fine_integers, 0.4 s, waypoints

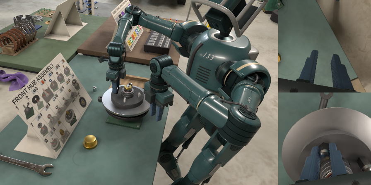R 441 -156 153, -1 0 -100, -62 -79 1, 18. L 368 169 244, -1 0 -100, -28 96 1, 25. Base. Camera 679 826 845, -28 -77 -57, -95 30 6
44082,-15603,15345,29662,-10225,-104,1819,36832,16881,24432,4478,-31032,-75,2510,0,0,0

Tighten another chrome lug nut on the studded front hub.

44136,-15294,15365,29375,-10982,-91,2820,36851,16931,24355,4660,-30998,-66,2510,-10,-21,-3
